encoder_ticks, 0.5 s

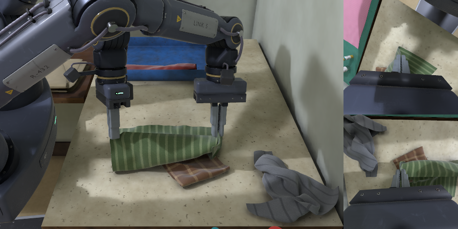R joints -17 63 7 61 -41 79 -51, 577 -85 96, -5 -31 -95, -100 2 4, 3. L joints -22 41 16 115 -22 29 74, 338 -65 96, -4 -32 -95, -34 90 -29, 2. Torso joints 489. Base. Camera 398 -712 611, 9 80 -59, 99 -11 0
1857,2760,2125,2747,1578,2946,1464,3,1798,2511,2235,3361,1798,2383,2890,2,489,0,0,2048

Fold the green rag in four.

1781,2863,2087,2624,1548,3049,1488,3,1995,2501,2326,3429,1835,2300,2743,3,489,0,0,2048
